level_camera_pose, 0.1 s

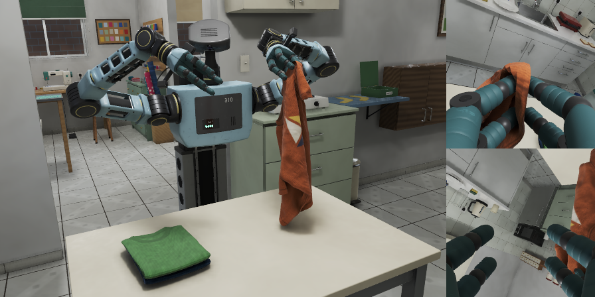R -38 94 971, 74 48 -46, 28 40 87, 50, tips 19 -33 131, 19 33 131, -19 34 131, -19 -33 131. L 185 84 1054, 14 39 -91, -86 -41 -31, 0, tips 18 8 132, 19 -7 133, -19 -6 133, -19 9 133. Base. Camera 548, -1 27 96, 100 4 0
R491524493574548454528540587050t500500500i500500500m500500500r500500500 L546521514514539409414459469000t500500500i500500500m500500500r500500500 B500500500

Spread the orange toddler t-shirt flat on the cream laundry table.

R489530495583541462525534591050 L547518516521547414425451455000t501469480i500543465m500543465r500459467
